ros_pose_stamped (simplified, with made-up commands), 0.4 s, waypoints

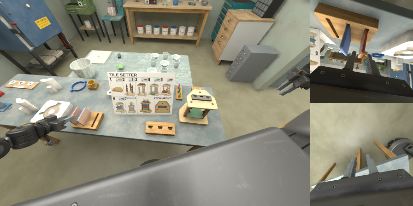R 322 -819 234, 1 1 -100, -85 53 0, 30. L 535 410 116, 72 -27 -64, 35 94 0, 32. Base. Camera 120 -19 672, 56 -15 -81, -25 -97 0
right_pose: {position: {x: 0.3222, y: -0.8194, z: 0.2341}, orientation: {x: -0.484, y: 0.875, z: 0.002, w: 0.008}}
right_gripper: {position: 0.0298}
left_pose: {position: {x: 0.5352, y: 0.4100, z: 0.1162}, orientation: {x: 0.160, y: 0.891, z: -0.075, w: 0.417}}
left_gripper: {position: 0.0318}
base: {forward: 0.0000, left: 0.0000, turn_left: 0.000}

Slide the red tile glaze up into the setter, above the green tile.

right_pose: {position: {x: 0.3230, y: -0.8195, z: 0.2337}, orientation: {x: -0.484, y: 0.875, z: 0.002, w: 0.009}}
left_pose: {position: {x: 0.5545, y: 0.4028, z: 0.0985}, orientation: {x: 0.159, y: 0.892, z: -0.073, w: 0.416}}
base: {forward: 0.0002, left: 0.0000, turn_left: 0.000}
